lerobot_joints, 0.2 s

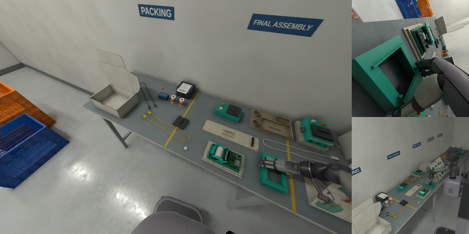R joints 100 84 55 84 -41 -58 -111, 423 -371 21, 21 1 -98, 11 99 3, 81, tips 13 -19 99, 17 94 101, 3 86 105, -10 86 102. Torso joints 751. Base. Camera 123 20 620, 61 19 -77, 30 -95 0
{"j1.pos": 99.9, "j2.pos": 84.5, "j3.pos": 54.8, "j4.pos": 84.5, "j5.pos": -40.9, "j6.pos": -58.2, "j7.pos": -111.2, "grip.pos": 100, "thumb_x.pos": 13.1, "thumb_y.pos": -18.6, "thumb_z.pos": 98.8, "index_x.pos": 17.5, "index_y.pos": 94.4, "index_z.pos": 100.7, "middle_x.pos": 3.2, "middle_y.pos": 86.3, "middle_z.pos": 105.0, "ring_x.pos": -10.2, "ring_y.pos": 86.5, "ring_z.pos": 101.9, "t1.pos": 751.2, "forward.pos": 0.0, "left.pos": 0.0, "turn_left.pos": 0.0}

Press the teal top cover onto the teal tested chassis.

{"j1.pos": 101.1, "j2.pos": 85.4, "j3.pos": 55.3, "j4.pos": 85.3, "j5.pos": -42.0, "j6.pos": -59.2, "j7.pos": -109.4, "grip.pos": 91, "thumb_x.pos": 13.0, "thumb_y.pos": -3.1, "thumb_z.pos": 103.8, "index_x.pos": 17.5, "index_y.pos": 86.5, "index_z.pos": 103.2, "middle_x.pos": 3.2, "middle_y.pos": 79.3, "middle_z.pos": 106.1, "ring_x.pos": -10.2, "ring_y.pos": 83.4, "ring_z.pos": 102.3, "t1.pos": 751.2, "forward.pos": 0.0, "left.pos": -0.2, "turn_left.pos": 0.0}
